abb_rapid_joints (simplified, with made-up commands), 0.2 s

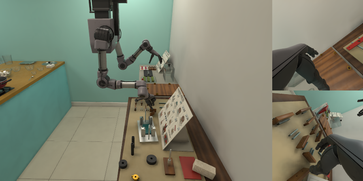R joints -9 -1 99 39 -65 -104, 412 -170 65, 47 -3 -88, 8 100 0, 55, tips 15 11 124, 24 81 125, 5 82 125, -11 40 66, -27 38 60. L joints 7 3 131 3 -101 2, 449 280 335, 0 0 -100, -100 0 0, 96, tips 15 12 123, 26 -105 124, 5 -106 125, -16 -106 122, -40 -102 103. Torso joints 683. Base. Camera 332 -1429 788, -4 91 -41, 100 5 0
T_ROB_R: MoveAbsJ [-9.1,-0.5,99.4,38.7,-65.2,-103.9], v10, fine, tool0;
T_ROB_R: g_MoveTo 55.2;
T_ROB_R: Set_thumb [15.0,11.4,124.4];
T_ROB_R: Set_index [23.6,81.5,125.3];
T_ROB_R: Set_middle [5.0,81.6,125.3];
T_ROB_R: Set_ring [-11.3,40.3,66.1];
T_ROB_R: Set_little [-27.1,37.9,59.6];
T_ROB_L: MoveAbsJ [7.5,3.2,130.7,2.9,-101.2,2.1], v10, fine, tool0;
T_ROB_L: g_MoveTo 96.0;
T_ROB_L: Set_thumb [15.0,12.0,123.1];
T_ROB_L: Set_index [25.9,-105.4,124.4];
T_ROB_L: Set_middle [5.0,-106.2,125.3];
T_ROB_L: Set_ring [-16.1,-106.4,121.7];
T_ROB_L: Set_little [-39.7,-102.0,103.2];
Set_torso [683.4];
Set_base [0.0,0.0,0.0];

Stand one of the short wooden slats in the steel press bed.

T_ROB_R: MoveAbsJ [-8.4,-0.7,95.5,39.5,-62.6,-106.2], v100, fine, tool0;
T_ROB_R: g_MoveTo 36.6;
T_ROB_R: Set_thumb [15.0,22.0,124.4];
T_ROB_R: Set_index [22.6,70.8,125.3];
T_ROB_R: Set_middle [5.0,71.1,125.3];
T_ROB_R: Set_ring [-11.5,40.2,65.4];
T_ROB_R: Set_little [-27.4,37.8,59.7];
Set_base [-0.1,0.1,0.0];
